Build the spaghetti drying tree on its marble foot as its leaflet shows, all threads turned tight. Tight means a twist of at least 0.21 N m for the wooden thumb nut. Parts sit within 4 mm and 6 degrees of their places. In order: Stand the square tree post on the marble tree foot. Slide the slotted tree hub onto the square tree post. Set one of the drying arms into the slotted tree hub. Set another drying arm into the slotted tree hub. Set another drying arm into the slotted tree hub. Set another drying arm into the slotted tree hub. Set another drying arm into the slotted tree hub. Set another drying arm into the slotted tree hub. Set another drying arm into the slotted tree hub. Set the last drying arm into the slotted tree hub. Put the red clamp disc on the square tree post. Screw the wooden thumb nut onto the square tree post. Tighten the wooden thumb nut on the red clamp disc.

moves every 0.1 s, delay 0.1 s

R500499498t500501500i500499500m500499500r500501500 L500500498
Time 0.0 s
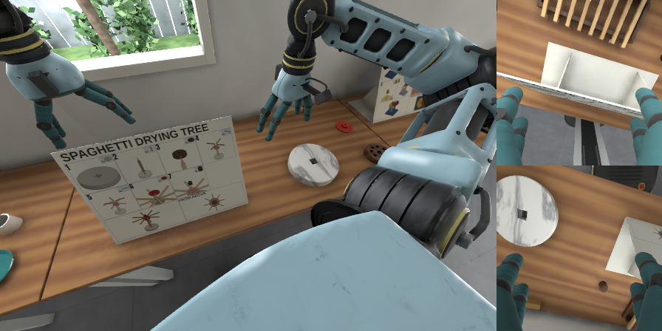C555 R523567335500600500417500444112t519434631i519566631m481566631r481434631e593533314 L416555318500600500582500557112t519566631i519434631m481434631r481566631e405513242

Rt500512500i500488500m500488500r500512500 L499498493500497500500
L498496485500493500500
Rt500511500i500489500m500489500r500511500 L496493475500485500500
Rt500510499i500490499m500490499r500510499 L494491467500478500500
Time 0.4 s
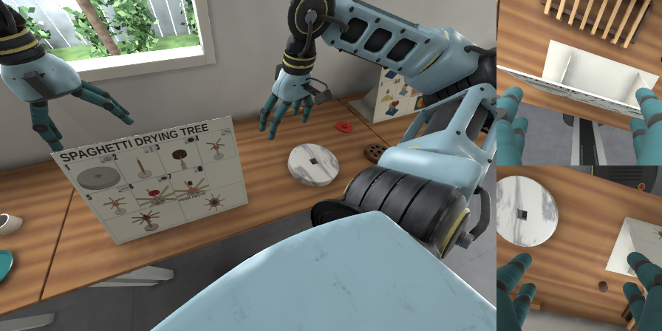C555 R523567335500600500417500444092t519446631i519555632m481555632r481445632e593533314 L416554314500600500578500563112t519566631i519434631m481434631r481566631e403511239

Rt500511500i500490500m500490500r500510500 L493489461500470500500
Rt500511500i500489500m500489500r500511500 L492489456500464499500
Rt500512500i500489500m500489500r500511500 L493489455500463499500
Rt500512500i500489500m500489500r500511500 L493489456499465499500
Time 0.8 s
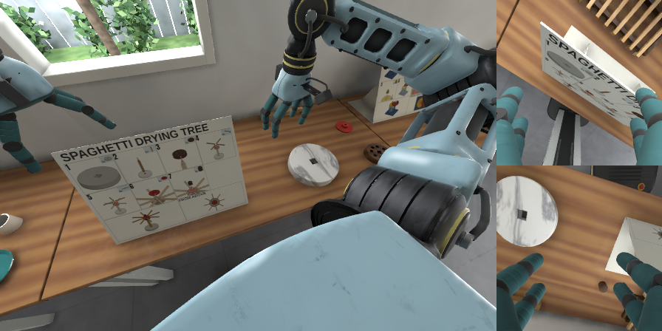C555 R523567335500600500417500444068t519459631i519543631m481543631r481457631e594533314 L413551300500600501549499587112t519566631i519434631m481434631r481566631e396508226

Rt500512500i500489500m500489500r500511500 L494490461499471500500e492492467
Rt500505500i500489500m500489500r500511500 L495491467499477500500
Rt500505500i500495500m500495500r500505500 L496494477499485500500
Ri500495500m500495500r500505500 L498496487
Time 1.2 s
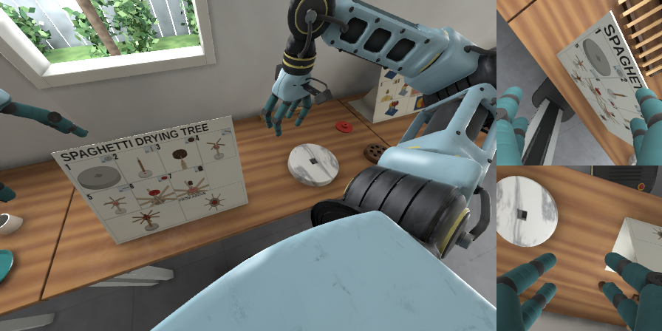C555 R523567335500600500417500444047t519469631i519532632m481532632r481468632e593533314 L412548289500600501521499598112t519566631i519434631m481434631r481566631e394506215

Rt500505499i500495499m500495499r500505499
Rt500510498i500486497m500486497r500514497
Rt500499500i500499500m500499500r500501500
hold
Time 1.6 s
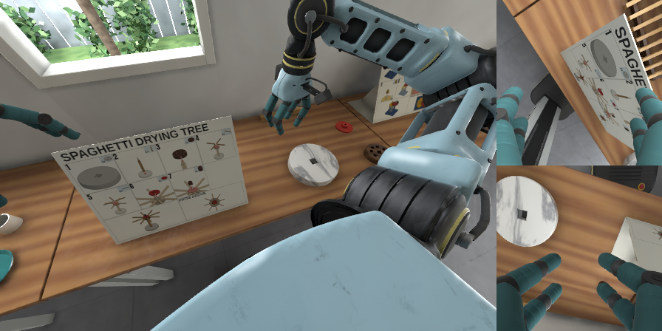C555 R523567335500600500417500444031t519476630i519524630m481524630r481476630e593533314 L411547288500600500518500598112t519566631i519434631m481434631r481566631e394506214

Rt500495501
hold
R500499498 L500499498
hold
L500499497
R500499498
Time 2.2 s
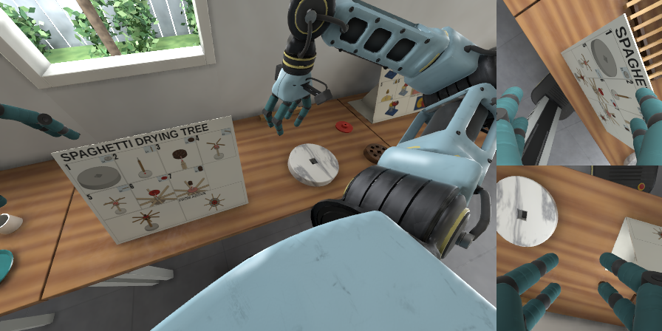C555 R523567335500600500417500444041t519471631i519529631m481529631r481471631e593533314 L411547288500600500519500598112t519566631i519434631m481434631r481566631e394506214

hold
hold
B501500499
L500500499 B504499493
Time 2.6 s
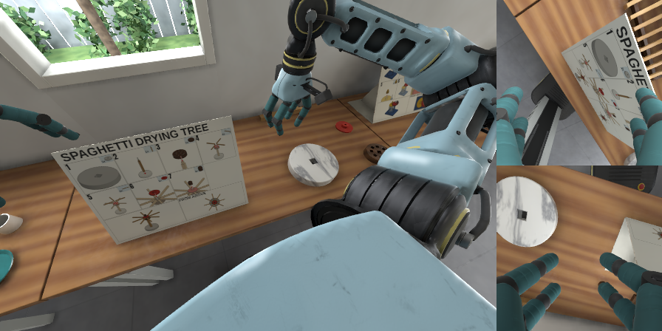C555 R523567335500600500417500444041t519471631i519529631m481529631r481471631e593533314 L411547287500600500519500598112t519566631i519434631m481434631r481566631e394506214

B509497482
B515495468
B521492456
B527490446
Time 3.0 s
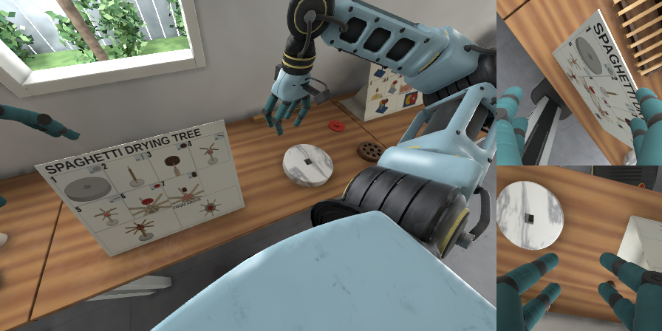C554 R523567335500600500417500444041t519471631i519529631m481529631r481471631e593533315 L411547288500600500519500598112t519566631i519434631m481434631r481566631e394506215

B531488438
B534487430
B536486425
B538485421
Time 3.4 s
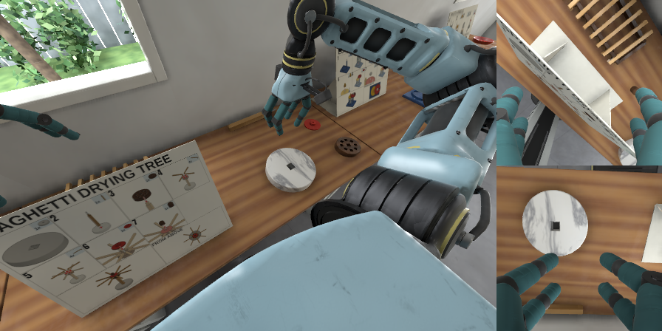C555 R523567335500600500417500444041t519471631i519529631m481529631r481471631e594533315 L411548288500600500519500598112t519566631i519434631m481434631r481566631e394506214

B538485421
B538485422
B536486426
B534487431
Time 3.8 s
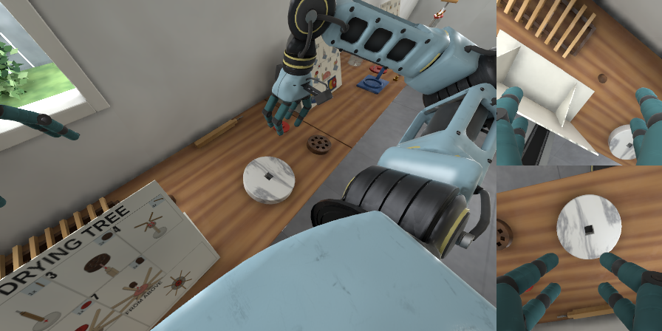C555 R523567335500600500417500444041t519471631i519529631m481529631r481471631e594533314 L411547287500600500519500598112t519566631i519434631m481434631r481566631e394506214

B530489439
B525491448
B520493459
B514495471
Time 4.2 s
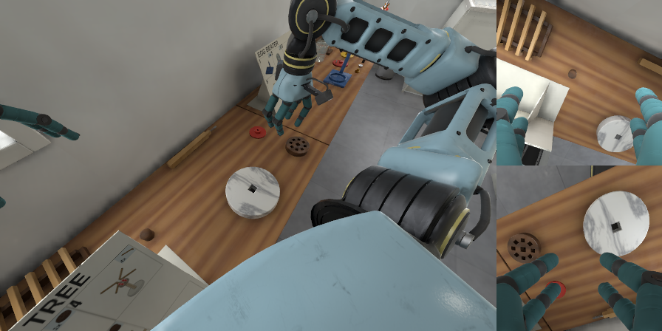C555 R523567334500600500417500444041t519471631i519529631m481529631r481471631e594533313 L412547287500600500519500598112t519566631i519434631m481434631r481566631e394506213

B508497484
hold
hold
hold
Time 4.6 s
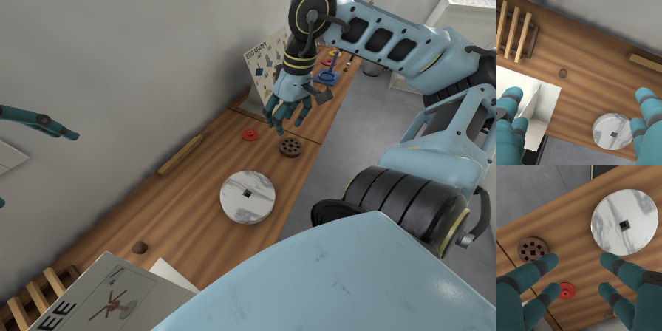C555 R523567335500600500417500444041t519471631i519529631m481529631r481471631e594533314 L411547287500600500519500598112t519566631i519434631m481434631r481566631e393506214

hold
hold
hold
hold
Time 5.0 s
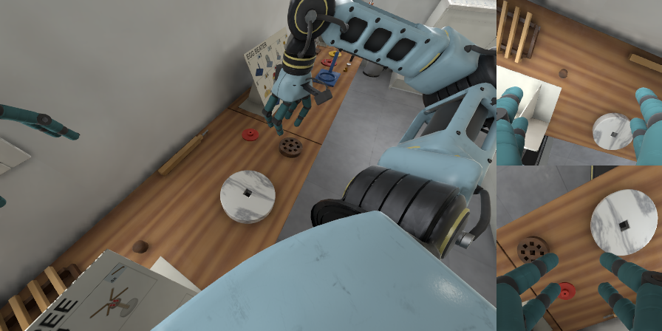C555 R523567335500600500417500444041t519471631i519529631m481529631r481471631e593533314 L411547287500600500519500598112t519566631i519434631m481434631r481566631e394506214

hold
R491503500501496499500
R480508503501492499500e484487511
R466514505502485498500e474477516
R456518507502480498500e464474520
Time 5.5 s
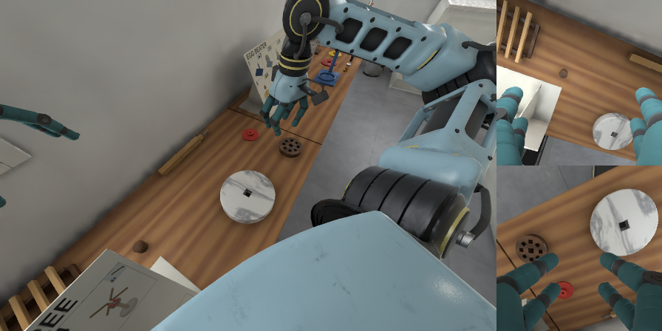C555 R519569336501600501421501439041t519471631i519529631m481529631r481471631e589529317 L411547288500600500519500598112t519566631i519434631m481434631r481566631e393506214

R446522508504472497500e452470523
R439525509505466497500e443473524
R434527510506460498500e437480523
R433528510507456498500e436487519
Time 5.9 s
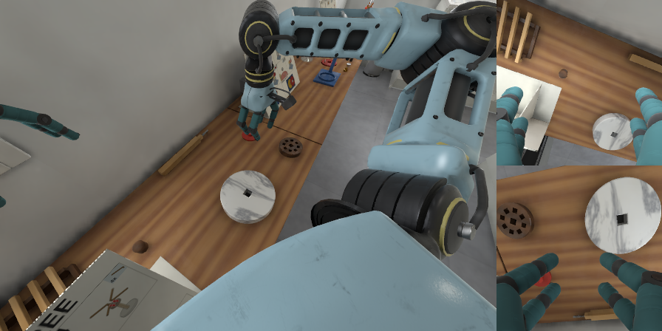C555 R501576339505600505445507417041t519471631i519529631m481529631r481471631e571519325 L411547287500600500519500598112t519566631i519434631m481434631r481566631e394506214

R433528510508454500500e438495516
R434528509509453501500e442501512
R435528509509453502500
R436528510509453503500
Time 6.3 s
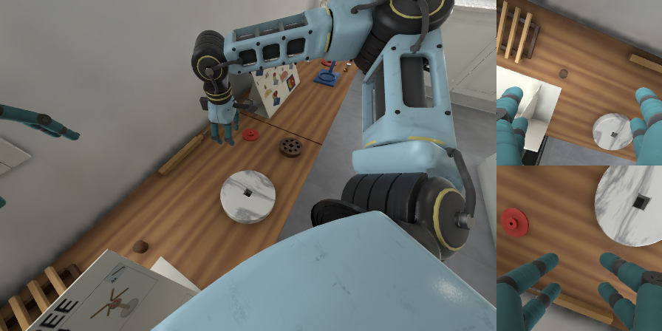C555 R478586343502599515496515401041t519471631i519529631m481529631r481471631e550518330 L411547287500600500519500598112t519566631i519434631m481434631r481566631e394506214

R435527511508453504500
R434528511508453504500
R434528511508455505500
R435528511507458506500
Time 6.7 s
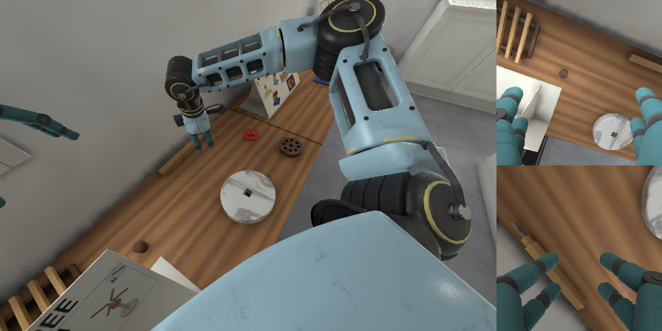C555 R455596347489597521548524415042t519471631i519529631m481529631r481471631e533525331 L411547287500600500519500598112t519566631i519434631m481434631r481566631e394506214

R440525510506464507500
R447522510504471506500
R457518508503478505500
R467514506503484504500
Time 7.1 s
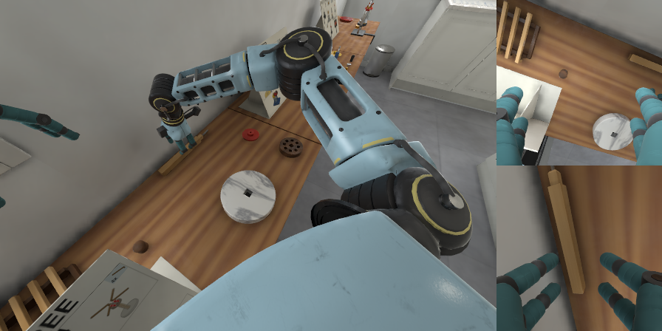C555 R435604351476595519576530442042t519471631i519529631m481529631r481471631e520535330 L412547287500600500519500598112t519566631i519434631m481434631r481566631e394506214

R480508503
R491503501
R498500501501499502500
hold
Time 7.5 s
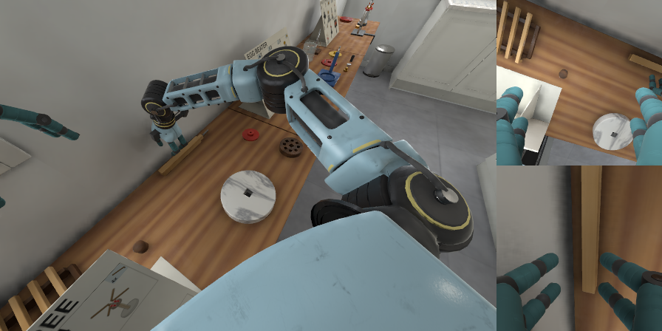C555 R428607352472594518581533451042t519471631i519529631m481529631r481471631e517538329 L412547287500600500519500598112t519566631i519434631m481434631r481566631e394506214

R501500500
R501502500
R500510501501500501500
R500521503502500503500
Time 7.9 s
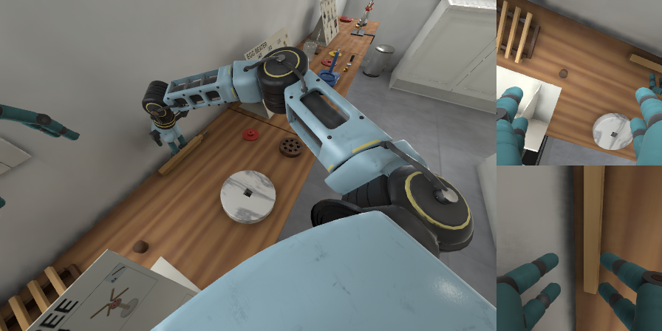C555 R427608352471594518581534452042t519471631i519529631m481529631r481471631e517538329 L412547287500600500519500598112t519566631i519434631m481434631r481566631e394506214

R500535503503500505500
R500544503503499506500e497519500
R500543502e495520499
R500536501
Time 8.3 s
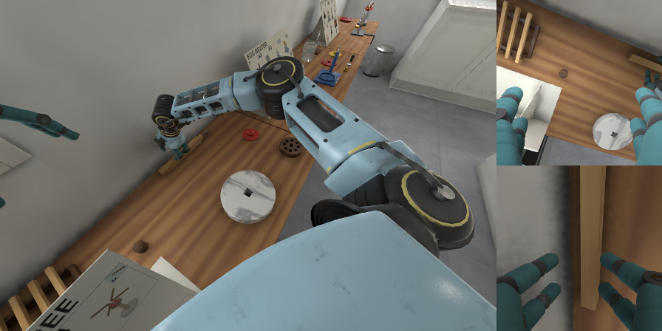C555 R427620353466592520579540453042t519471631i519529631m481529631r481471631e516544329 L411547287500600500519500598112t519566631i519434631m481434631r481566631e394506214

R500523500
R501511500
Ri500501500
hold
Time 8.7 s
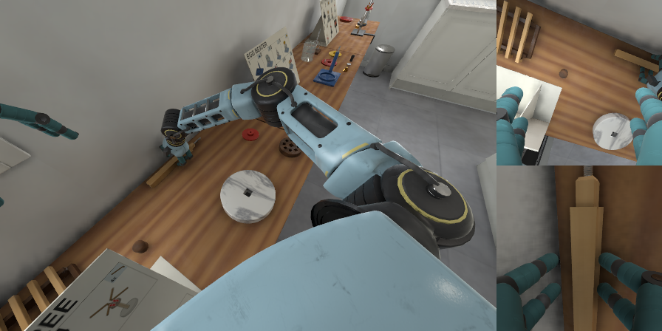C555 R426626354465591521579541454039t519471631i519527631m481527631r481471631e515547329 L411547287500600500519500598112t519566631i519434631m481434631r481566631e394506214

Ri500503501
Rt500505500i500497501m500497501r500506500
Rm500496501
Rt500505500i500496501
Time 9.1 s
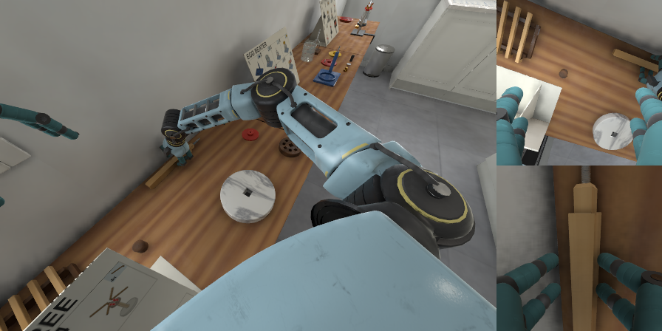C555 R426626354465592520579540454035t519473631i519525631m481525631r481473631e515547329 L411547288500600500519500598112t519566631i519434631m481434631r481566631e394506215

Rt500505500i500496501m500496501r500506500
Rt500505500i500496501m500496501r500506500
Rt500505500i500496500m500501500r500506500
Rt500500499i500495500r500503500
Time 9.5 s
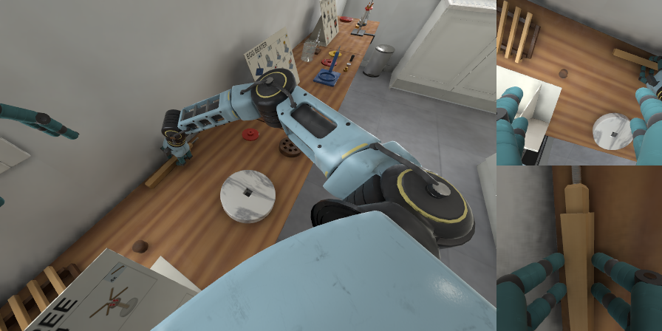C555 R426627354465591520579541454024t519479631i519519631m481520631r481479632e515547329 L411547287500600500519500598112t519566631i519434631m481434631r481566631e394506214

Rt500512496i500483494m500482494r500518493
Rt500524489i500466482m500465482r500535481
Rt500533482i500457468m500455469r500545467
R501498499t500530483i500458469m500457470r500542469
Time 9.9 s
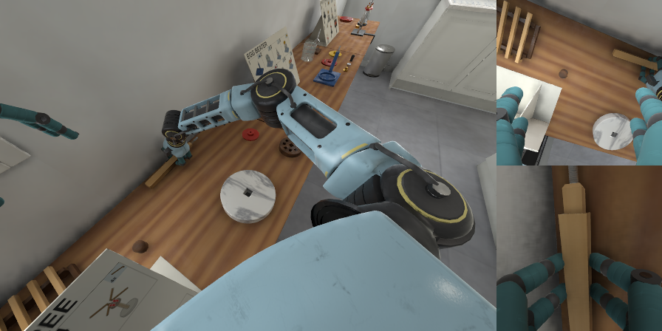C555 R426627354465591520579541454018t519482630i519516630m481517630r481483630e515547328 L411547287500600500519500598112t519566631i519434631m481434631r481566631e394506214

R501490500t500529484r500541470
R501480499499502500500t500528485r500541471
R504471498495506500500m500457469
R508468495489512500500
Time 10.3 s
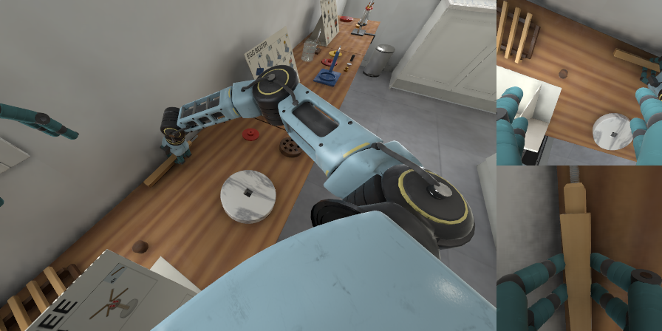C555 R427622354465592520578540451017t519483629i519516630m481518630r481484630e516544329 L412547287500600500519500598112t519566631i519434631m481434631r481566631e394506214

R516468491481520500500
R524468488475526499500
R529471485471531498500
R532475484469533497500
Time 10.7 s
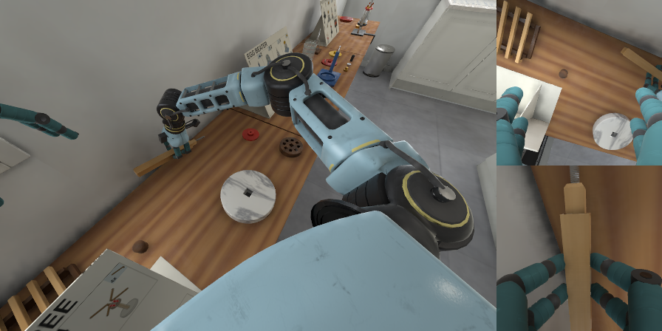C555 R434612350469595505560524424017t519483629i519516630m481518630r481484630e523540331 L412547287500600500519500598112t519566631i519434631m481434631r481566631e394506214

R533479483468533495500
R533482483467533494500
R532485483467533492500
R531487483467533491500
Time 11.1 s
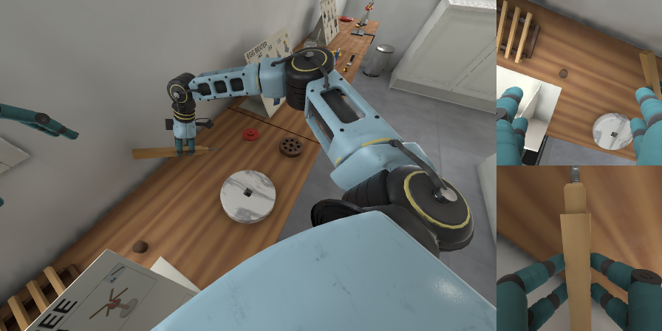C555 R444606344472594481525488404017t519483629i519516630m481518630r481484630e532539334 L412547287500600500519500598112t519566631i519434631m481434631r481566631e394506214

R531488484467533489500
R531488484466532488500
R531490484466531487500
R531490484466530486500e522506502
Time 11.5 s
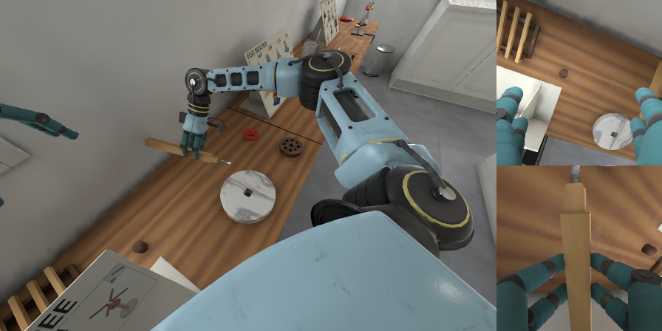C555 R455602338472586457485451414017t519483629i519516630m481517630r481484630e541541335 L411547287500600500519500598112t519566631i519434631m481434631r481566631e394506214

R530491484466529485500
R530491484466529484500
R531493484465527482500t500527487i500458468r500540472
R531493484464526482500
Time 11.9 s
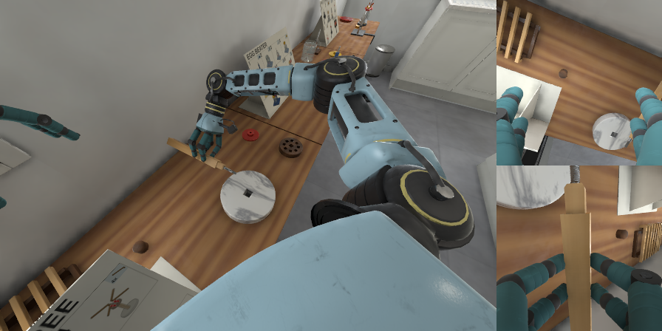C555 R465599333467570436449430450017t519483629i519516630m481517630r481484630e550544335 L411548287500600500519500598112t519566631i519434631m481434631r481566631e394506214

R532493483464524481500
R532493483464523480500
R533493482463521479500
R534493481462520479500
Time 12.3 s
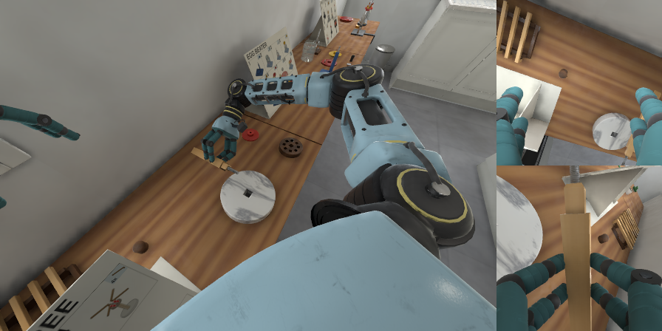C555 R475597327461548421425434498017t519483629i519516630m481517630r481484630e561547334 L411548287500600500519500598112t519566631i519434631m481434631r481566631e394506214

R536493480461518478500
R537493480461516478500
R538494479462513478500
R538494478464511479500e531503486
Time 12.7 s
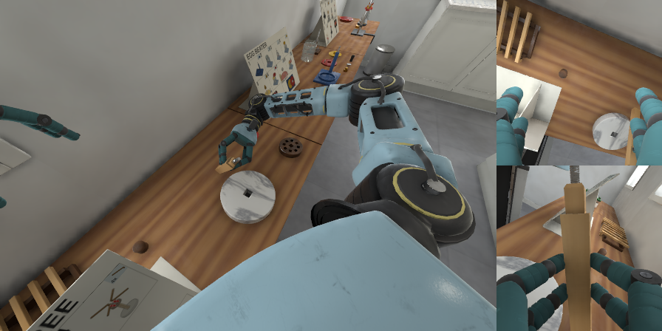C555 R487594320453522415415464538017t519483629i519516630m481517630r481484630e572550330 L411548287500600500519500598112t519566631i519434631m481434631r481566631e394506214

R537494479467508481500
R535495479470505483500t501529485m500453467r500534476
R526497483478502487500i500460470r500527483
R517499488i500461470m500443464r500520488
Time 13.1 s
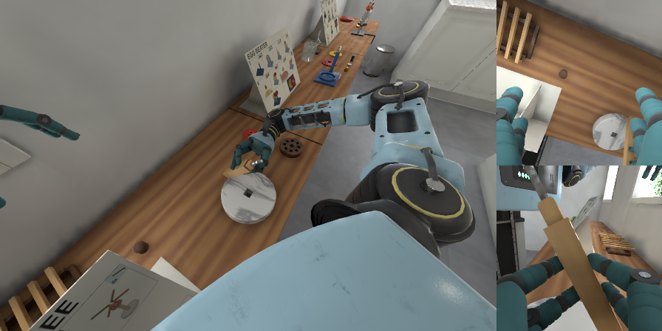C555 R498591314447502415415491552019t515480630i519515630m481534633r481498624e582551325 L412548287500600500519500598112t519566631i519434631m481434631r481566631e394506213

Ri500461470r500515491
Rt504532483i500459469r500524482
hold
R501504500
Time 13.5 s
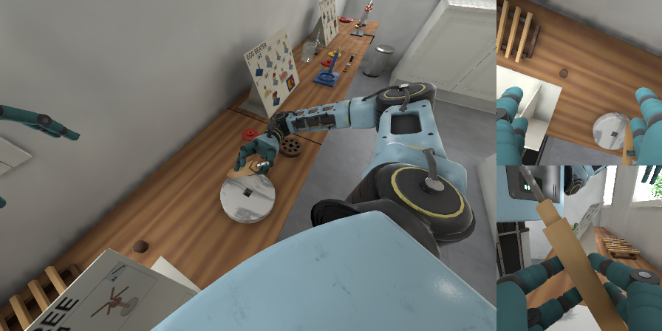C555 R499591314448501415415493552019t516480630i519515631m481534633r481498624e582551325 L411547287500600500519500598112t519566631i519434631m481434631r481566631e393506215

R500503502
R499500503
R498498503
R498495503
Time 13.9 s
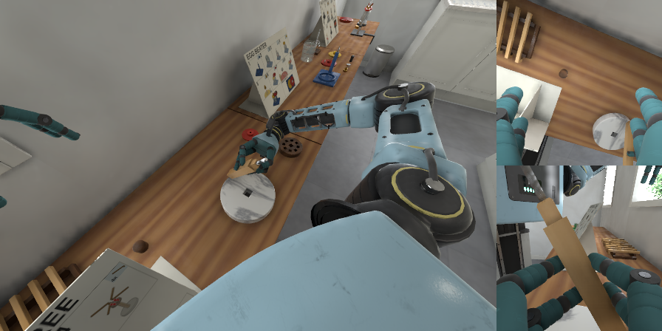C555 R499590315448500415415494552019t517480630i519516631m481533633r481498624e582551325 L411548288500600500519500598112t519566631i519434631m481434631r481566631e394506214

R498493502
R499490500m500442465r500526480
R499488499
R500486498t500530484m500446466r500529477
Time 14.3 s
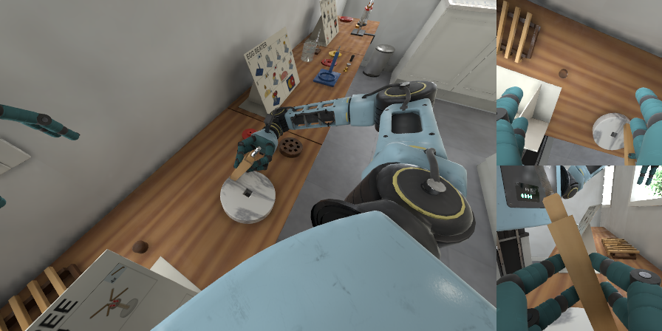C555 R498586315448500415415498552018t519481630i519516631m481527633r481493626e583550325 L411547287500600500519500598112t519566631i519434631m481434631r481566631e394506214

R500486498i500458468m500449468
R500486498
R500490498
Rr500533475
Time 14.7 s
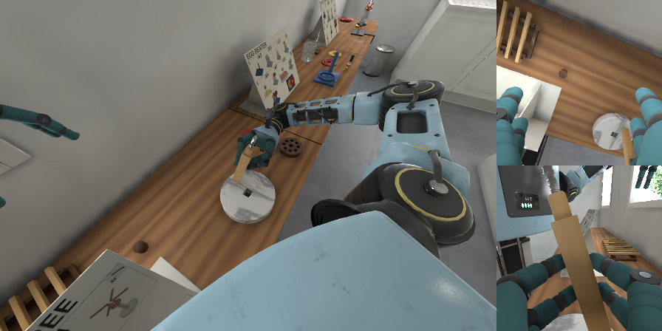C555 R498582315448500415415500552018t518482630i519516631m481526633r481492626e584549324 L411547287500600500519500598112t519566631i519434631m481434631r481566631e394506214

hold
hold
R501500498498501498500
R502500497496502497500
R502500497495503496500
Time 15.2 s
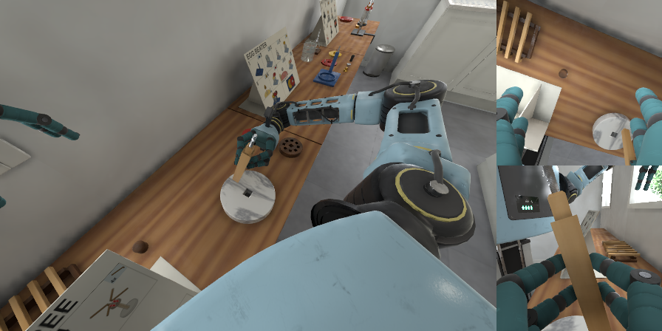C555 R498582314448500415415501552018t518482629i519516631m481526633r481492626e585549323 L411547287500600500519500598112t519566631i519434631m481434631r481566631e394506214

R502500497495503495500
R502501497495503495500t500529485i501458468m501450468r501533474
R502501497495502495500
R502500497495502496500
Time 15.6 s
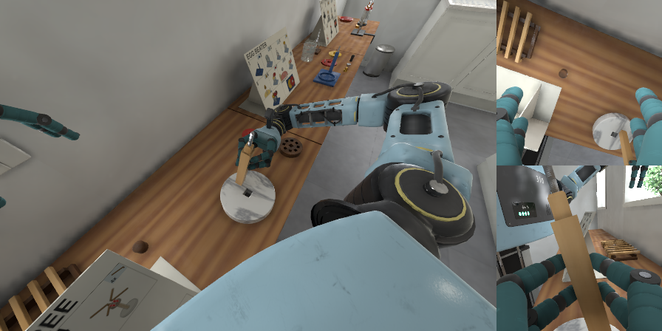C555 R499582314444497417417510555018t518482630i519516631m481526633r481492626e586549322 L411547287500600500519500598112t519566631i519434631m481434631r481566631e394506214

R502500497495502496500
R502500497494503496500
R502500497494503496500i501458468m501450468r501533473
R502500497494503496500i501458469m501450469r501533473
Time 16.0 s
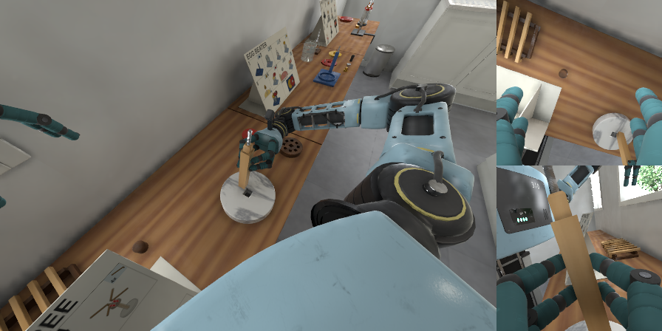C555 R499582313442495419419517557018t518482630i519516631m481526633r481492626e588549321 L411547287500600500519500598112t519566631i519434631m481434631r481566631e394506214

R502501497494502496500t500528486i501458469m501450469r501533473
R502501496494502496500i501458469m501450469r501533474
R502501496494502497500i501458469m501450469r501533474
R501500497496502498500i501458469m501450469r501533473
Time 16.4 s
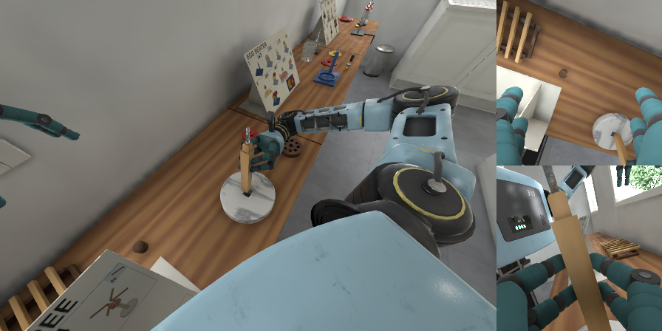C555 R500583313439492421422525557018t518481630i519516631m481526633r481493626e589550320 L411547287500600500519500598112t519566631i519434631m481434631r481566631e394506214

Ri501458469m502450469r501533473
Ri501458469m502450469r501533473
Ri502458469m502450469r501533473
Ri502458469m502450469r501533472
Ri502458469m502450469r502533472
R500501498i502458469m502450469r502533472
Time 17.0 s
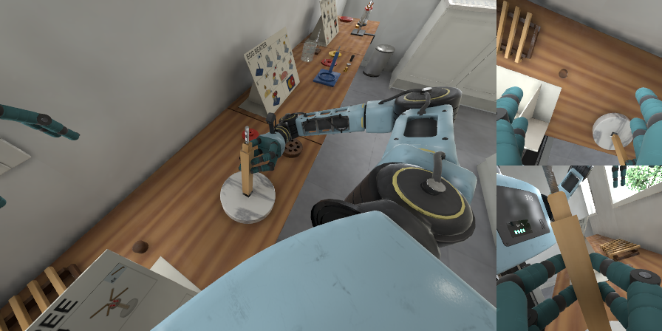C555 R500583312438490422423528558018t518482630i519516631m481526633r481493626e590550319 L411547287500600500519500598112t519566631i519434631m481434631r481566631e394506214

R500504498i502458469m502450469r502533472
R500506498i502458469m502450469r502533472
R500506498500500499500i502458469m502450469r502533472
R500506498i502458469m502450469r502533472
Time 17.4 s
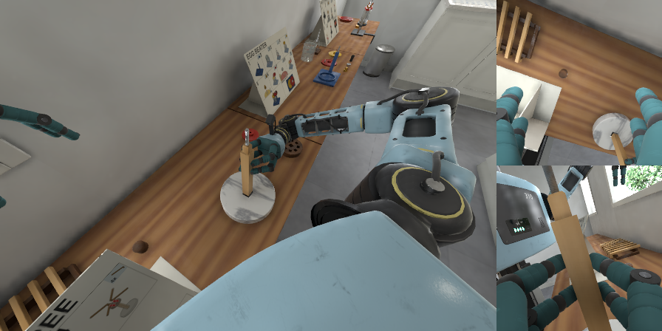C555 R500585312438490422423528557018t518482630i519516631m481526633r481493626e589550320 L411547287500600500519500598112t519566631i519434631m481434631r481566631e394506214

R500506499i502458469m502450469r502533472
R500506499i502458469m502450469r502533472
R500505499i502458469m502450469r502533472
R500505499i502458469m502450469r502533471
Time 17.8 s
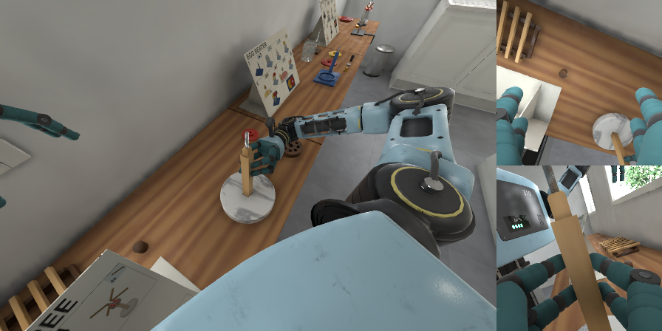C555 R500587312438490422423529557018t518482630i519516631m481526633r481493626e588551320 L411547287500600500519500598112t519566631i519434631m481434631r481566631e394506214

R500506499t500528487i502458469m502450469r502533471
R500506498i502458469m502450469r502533471
R500506498i502458469m502450469r502533471
R500505499i502458469m502450469r502534471
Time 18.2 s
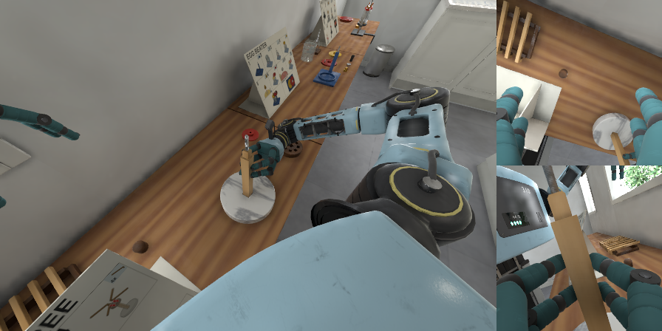C555 R500589312438490422423529557018t518482630i519516631m481526633r481493625e587551321 L411547287500600500519500598112t519566631i519434631m481434631r481566631e394506214

R500505499i502458469m503450469r502534471
R500505499i502458469m503450469r502534471
R500506499i502458469m503450469r502534471
R500505499i503458469m503450469r502534471
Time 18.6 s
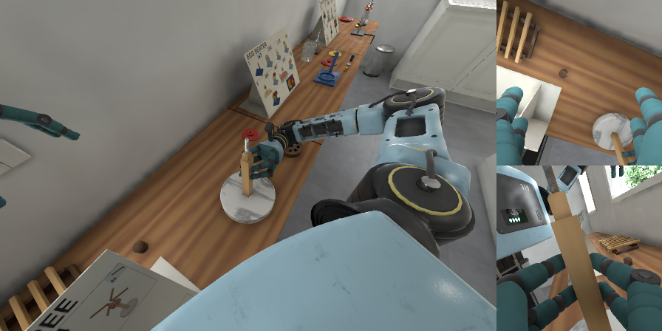C555 R500591312438490422423529557018t518482630i519516631m481526633r481493625e586552322 L411547287500600500519500598112t519566631i519434631m481434631r481566631e394506214

Ri503458469m503450469r502534470
Ri503458469m503450469r502534470
Ri503458469m503450469r502534470
Rt500527487i503458469m503450469r502534470
Ri503458469m503450469r502534470
R500500499i503458469m503450469r502534470
R500501499i503458469m503450469r502534469
R500502499i503458469m503450469r502534469
R500503499i503458469m503450469r503534469
R500499499i503458469m503450469r503534469
